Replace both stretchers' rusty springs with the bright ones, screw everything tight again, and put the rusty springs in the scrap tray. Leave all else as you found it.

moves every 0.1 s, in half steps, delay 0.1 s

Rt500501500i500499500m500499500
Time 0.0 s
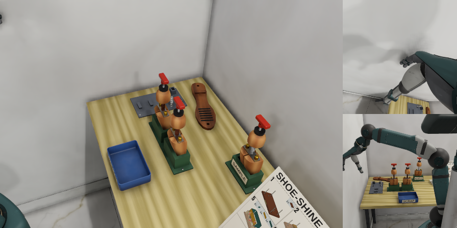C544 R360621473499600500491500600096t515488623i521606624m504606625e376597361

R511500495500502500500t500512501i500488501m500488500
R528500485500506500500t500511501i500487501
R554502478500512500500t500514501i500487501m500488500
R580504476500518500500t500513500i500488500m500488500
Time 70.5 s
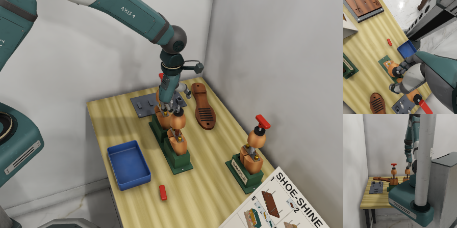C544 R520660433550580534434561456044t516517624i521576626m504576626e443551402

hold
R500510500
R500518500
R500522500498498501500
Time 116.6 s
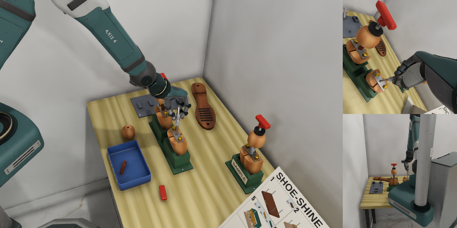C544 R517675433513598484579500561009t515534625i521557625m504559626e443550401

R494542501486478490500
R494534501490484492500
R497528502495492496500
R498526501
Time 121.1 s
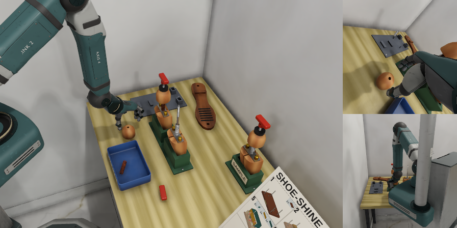C544 R470712459500600500572500569071t515504625i522589625m504590625e446572431

R494538506500498500500
R498536504
R498534501
R500530500
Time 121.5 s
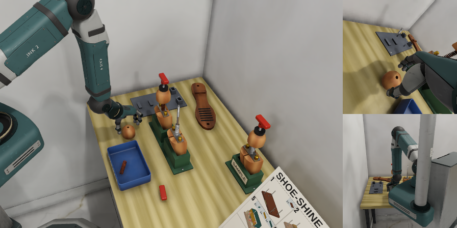C544 R469720460500600500571500570071t515504625i522589625m504590625e448579434

R500526500
R500516500
hold
hold
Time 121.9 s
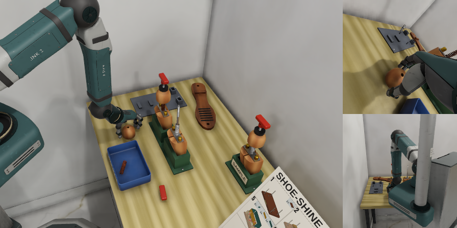C544 R469725460500600500571500570071t515504625i522589625m504590625e450585436

hold
Rt500512500i500488500m501488500
hold
Rt500511500i500489500m500488500
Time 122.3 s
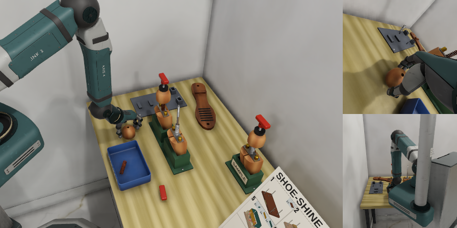C544 R469725460500600500571500570059t515509625i521583626m504584626e450585436

Rt500509500i500495500
Rt500500499i500499500m500500499
Rt500505499i499496499m500499499
Rt500510499i499492499m500497499
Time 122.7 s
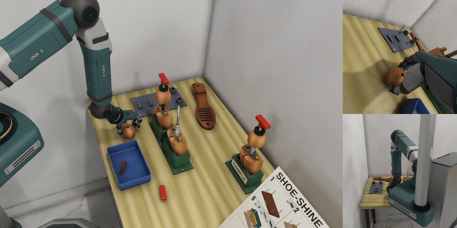C544 R469725460500600500571500570051t515513625i522579626m504579625e450585436

Rt500513499
R500488500t501514499i500490499m500495500
R502470499m501494499
R509448492500504500500t501513498
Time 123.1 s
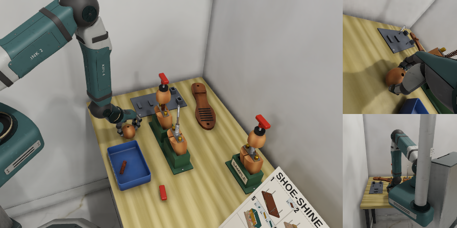C544 R469724460500600500571500570049t515514624i521578626m504578625e450584436

R522428479500508500500
R535416466500514500500
R548408456501518502500
R554406450502520499500
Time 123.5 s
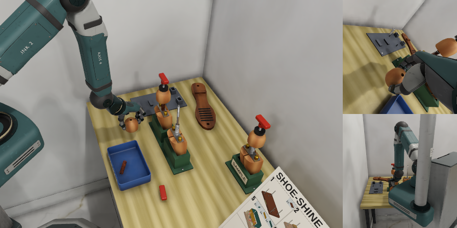C544 R474708455500600501576500565048t515514624i522577626m504577625e447570428

R555404449502520499500
R557404452500520500500
R561404457500518500500
R562404464498514501500
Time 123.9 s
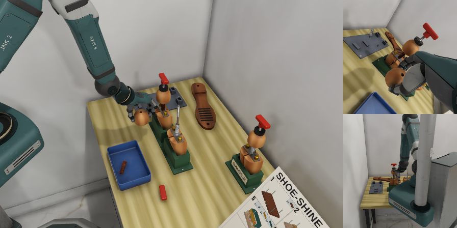C544 R486687446500600502585499553048t515514624i522577626m504577625e441553412

R565402469498512501500
R566402470498512501500
R568402469499512498500
R567408472499510498500
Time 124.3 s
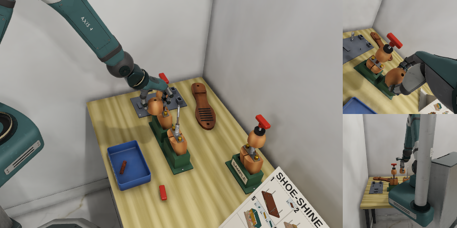C544 R500666439500600501590500544048t515514624i522577626m504577625e432543400

R567418472498510501500
R561438474498510501500
R552458477
R537484484499504498500
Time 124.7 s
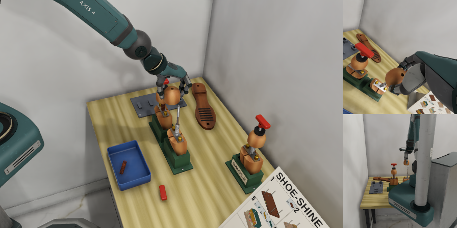C544 R513650434500600500593500538048t515514624i522577626m504577625e427539394

R524510490500504500500
R513520494
R505512497
hold
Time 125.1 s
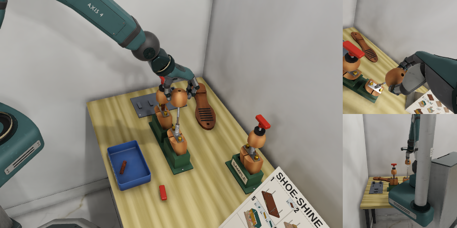C544 R518652432499600500593501536048t515514624i522577626m504577625e430541394

hold
hold
R502510499
R503518501
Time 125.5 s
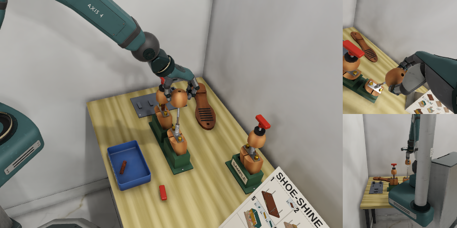C544 R518652432500600500593500536048t515514624i522577626m504577625e431541395

R503520501
R500520500
R500524500
R500530500
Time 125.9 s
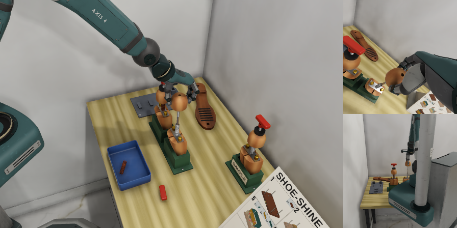C544 R518657432500600500593500536048t515514624i522577626m504577625e433542395

R500540500
R500548500
R500552500
R500550500
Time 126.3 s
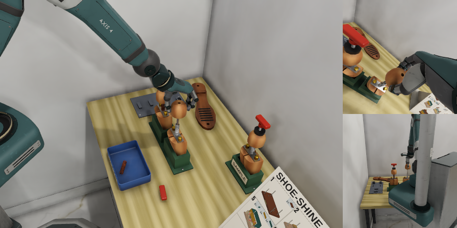C544 R518666432500600500593500536048t515514624i522577626m504577625e438546397

R497546499
R497538499
R500530500
R500520500
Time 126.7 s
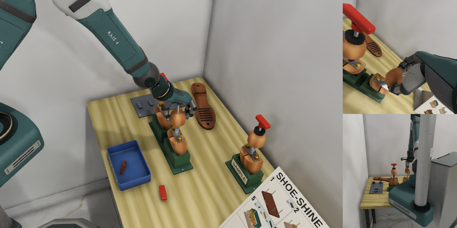C544 R518675432500600500593500536048t515514624i522577626m504577625e444550400

R500510500
R500502500
hold
hold
Rt501507500i500495500m500498500
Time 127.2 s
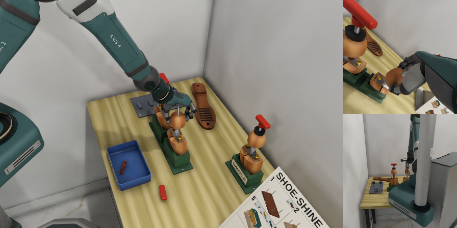C544 R518677432500600500593500536048t515514624i522577626m504577625e446552400

Rt500501500i500499500m500499500
Rt500498500i500502500m500502500
Rt500496500i500504500m500504500
Rt500496500i500506500m500506500
Rm500505500
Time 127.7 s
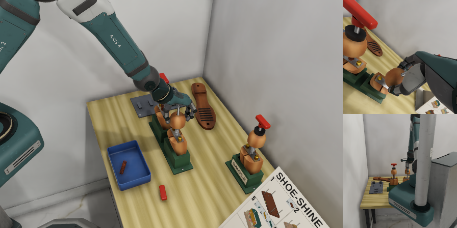C544 R518677432500600500593500536055t515511624i522580626m504580625e446552400

Rt500499500i499503500
Rt500501500
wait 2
R500488500
R500470500
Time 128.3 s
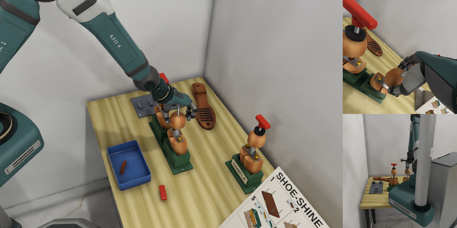C544 R518677432500600500593500536059t515510624i521584626m504584625e446552400

R500458496
R499454491500502500500
R502466477500504500500
R504490457501508497500
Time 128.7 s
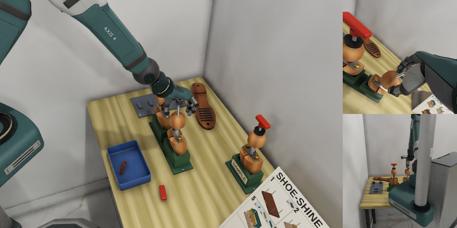C544 R518669431500600500594500535059t515510624i521584626m504584625e441548398

R500514436501512497500
R496532415498514497500
R488546401495514496500
R480552397493512497500
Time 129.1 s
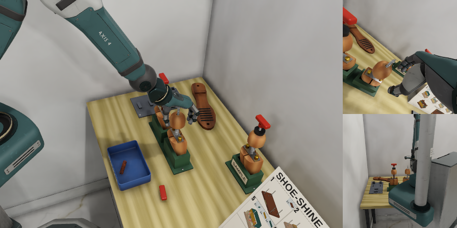C544 R518671419502600500596498528059t515510624i521584626m504584625e441547394

R475554395491510496500
R474556394489508497500
R475558393489510497500
R475558393489510497500
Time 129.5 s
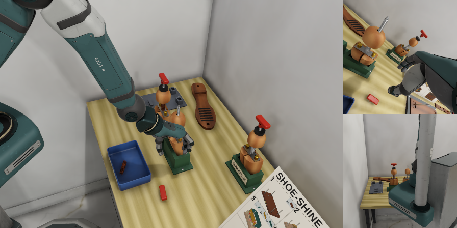C544 R513682397504600494598497520059t515510624i521584626m504584625e447550386

R475558393488512500500
R474558394488512500500
R474558394488512500500
R474558394488512500500
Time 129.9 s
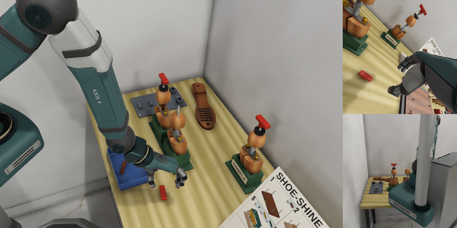C544 R508695375504599486599498512059t515510624i521584626m504584625e456558376

R477556394488512500500
R477556394488514500500
R473556397489514502500
R475554400489512502500
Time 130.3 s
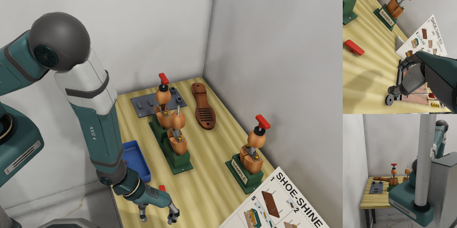C544 R503707353502597478600498503059t515510624i521584626m504584625e462568363

R479544417491510501500
R484532440494506501500
R491518463496504500500
R495508484
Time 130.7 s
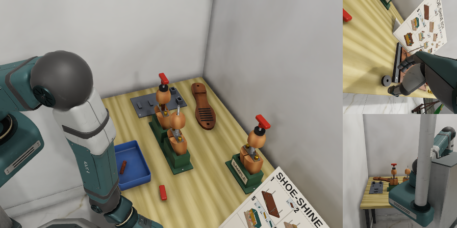C544 R499717335499596472600500496059t515510624i521584626m504584625e464578351

hold
hold
hold
R500510500503502501500t500505500i500496500m500495500
R499524503506506501500
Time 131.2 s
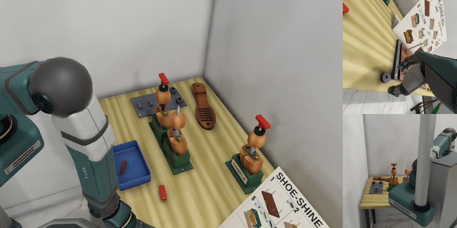C544 R498718333499596471600500495059t515510624i521584626m504584625e464579349

R499530506507506500500t500505500m500495500
R499530506506506499500t500504500i500495500m500496500
R499528503t500502500i500498500m500499500
R499524503502502499500t500506499i500495499m500497499
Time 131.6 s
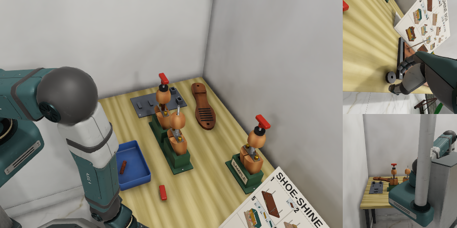C544 R498724334498597475600500490049t515515624i521580626m504578625e466584348

R500522500t500501500i500497500m500499500
R500518500t500506499i500494499m500497499
R500512500t500499500i500501500m500500501
hold
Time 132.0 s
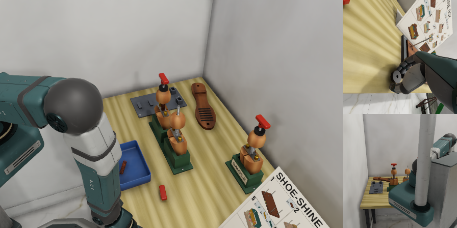C544 R498729334498597476599499489042t515519624i521575625m504576625e467589348

Rm500501500
Ri501502501
Rt500505501i501496501m500494500
Rt500501500i501501500m500499500
Rt500506500i501497500m500498500
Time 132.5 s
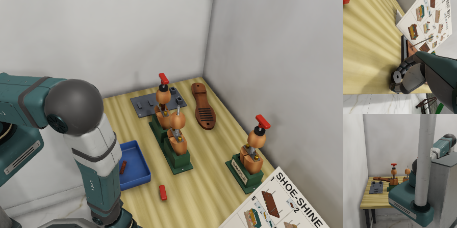C544 R498729334499597476599499489039t515520624i520574626m504573625e468589348

Rt500511498i500492499m500497499
Rt501514498i500490499m500495499
Rm500495499
R496500500t501509498i500490498m500495499
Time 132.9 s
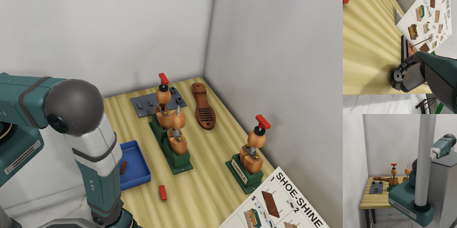C544 R499729334499597475599499489029t515527624i520572625m504571625e468589348

R496482500
R498460504t501510498i500490498
R502444518501496502500t500507499i500493499m500498500
R507436538501490502500m500499500
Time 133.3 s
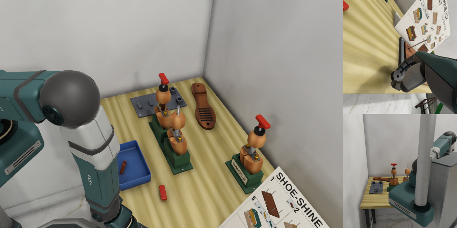C544 R498723335498597476599500490028t515526624i521570625m504569624e466585348

R514430564500484500500i500494499
R518428585500478500500t501509498
R519428599500474500500
R521426602500474500500t502510497i500493498m500498499
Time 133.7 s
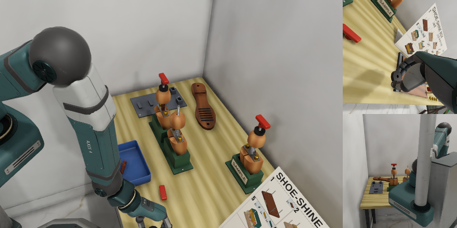C544 R501708350501597476600500503028t514526624i521570625m504569625e462570359

R521426602501474502500t502511497i499492498
R522426604501474502500t502511497i499491498m500497499
R521428605500474500500
R522428607502474499500
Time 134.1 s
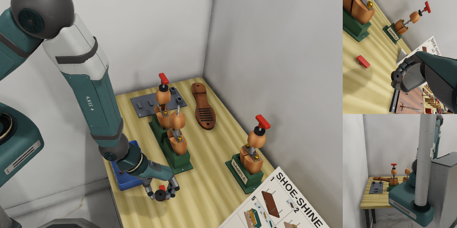C544 R506692371505597476597500523028t515527624i521570625m504569624e454556374

R522428607502474499500m500498500
R522428607501476502500
R522428607501476502500
R522426607502476499500
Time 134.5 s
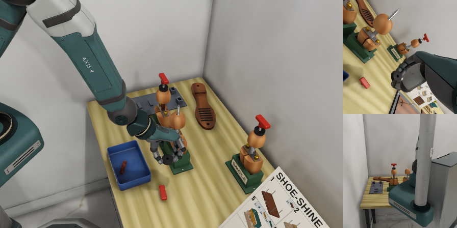C544 R510677393509597478591500540028t515527624i521570625m504569625e443547384

R521428605502478499500
R520430608500478500500
R518434604500478500500
R516440598500480500500
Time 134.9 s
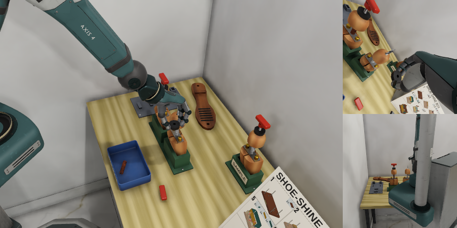C544 R514661414513597480583500555028t515527624i521570625m504569625e433541390

R513456581500484500500
R507476564501488502500t502509498i500492498
R504500545t502508499i500493499m500499500
R503518527502496499500t502507499
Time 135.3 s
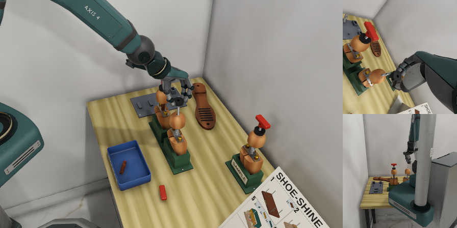C544 R517653430515597481577501564028t515527624i521570625m504569625e430540394

R501516513
R500506504
hold
hold
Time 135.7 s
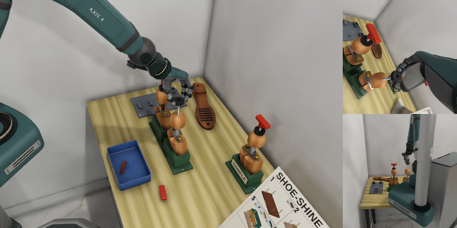C544 R517656432516597482576500565028t516526624i521570626m504569625e432542396

R502510499
R501518497
R501522497
R502522499
